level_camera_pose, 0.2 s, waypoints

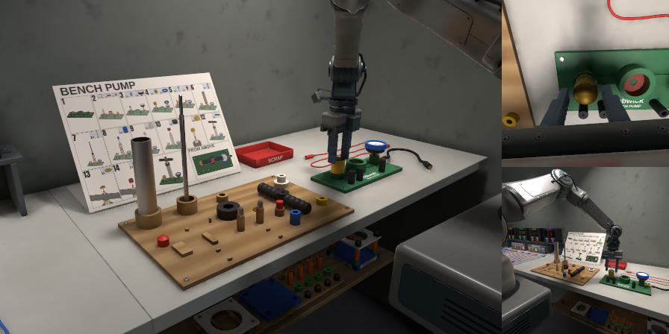R 229 325 968, 0 100 0, 74 0 68, 45. Base. Camera 386, 0 34 94, 100 0 0
R557581492500600500574500568045 B500500500

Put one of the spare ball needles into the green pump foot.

R555574489500600500567500574045
